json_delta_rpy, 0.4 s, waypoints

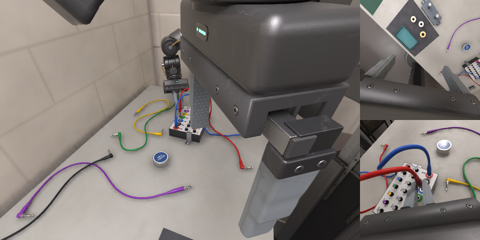R 352 -494 915, 2 74 -67, 100 1 4, 12. L 450 83 1229, 0 0 -100, 0 -100 0, 110. Base. Camera 513 190 1358, -19 -78 -59, -97 24 -2

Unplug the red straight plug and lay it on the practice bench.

{"right": {"position": {"x": 13.6, "y": -18.4, "z": -13.0}, "rotation": {"roll": -11.6, "pitch": -22.0, "yaw": 26.2}, "grip": 0.00}, "left": {"position": {"x": 0.2, "y": 0.2, "z": 0.0}}}
